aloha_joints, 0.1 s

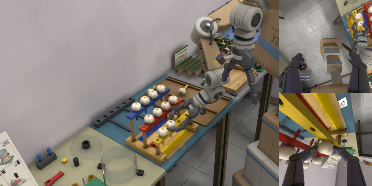R joints 82 -3 -130 81 -69 -48 100, 500 -181 132, 69 -27 -67, 17 96 -21, 36, tips 0 -27 146, 0 26 146. L joints 133 0 -116 80 -73 46 -103, 399 93 430, 0 0 -100, 0 -100 0, 126, tips 0 75 146, 0 -74 147. Torso joints 632. Base. Camera 989 771 994, -29 -79 -54, -91 40 -8
[2.321, -0.005, -2.022, 1.398, -1.274, 0.808, -1.791, 1.00, 0.000, 0.075, 0.146, 0.000, -0.074, 0.147, 1.432, -0.045, -2.266, 1.421, -1.202, -0.838, 1.739, 0.29, 0.000, -0.027, 0.146, 0.000, 0.026, 0.146, 0.632, 0.000, 0.000, 0.000]

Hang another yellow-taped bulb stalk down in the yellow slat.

[2.321, -0.005, -2.022, 1.398, -1.274, 0.808, -1.791, 1.00, 0.000, 0.075, 0.146, 0.000, -0.074, 0.147, 1.431, -0.045, -2.267, 1.419, -1.200, -0.838, 1.738, 0.34, 0.000, -0.031, 0.146, 0.000, 0.030, 0.146, 0.632, 0.000, 0.000, 0.000]
